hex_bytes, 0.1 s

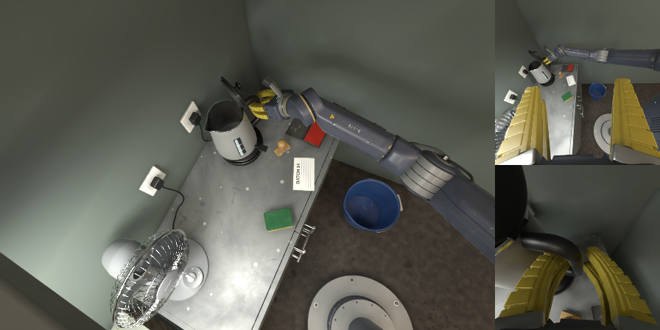R -94 807 517, -68 56 48, 66 16 74, 23. L 21 380 -138, 29 51 81, 94 2 -34, 110. Camera 1796, -14 93 34, 99 15 0

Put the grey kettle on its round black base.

7D1840833800800800FF6800800800800800800002
